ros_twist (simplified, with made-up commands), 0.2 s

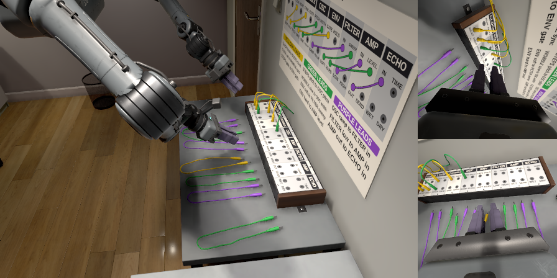R 445 -137 119, 78 8 -62, 11 -99 1, 16. L 496 102 163, 64 -32 -70, 57 -41 71, 16. Base. Camera 337 -885 729, 3 78 -63, 100 -8 -5

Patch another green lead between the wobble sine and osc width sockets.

right_twist: {linear: {x: 0.000, y: 0.000, z: 0.000}, angular: {x: 0.00, y: 0.00, z: 0.00}}
right_gripper: {position: 0.016}
left_twist: {linear: {x: -0.040, y: -0.003, z: 0.003}, angular: {x: 0.71, y: -0.63, z: -0.89}}
left_gripper: {position: 0.016}
cmd_vel: {linear: {x: 0.000, y: 0.000}, angular: {z: 0.00}}
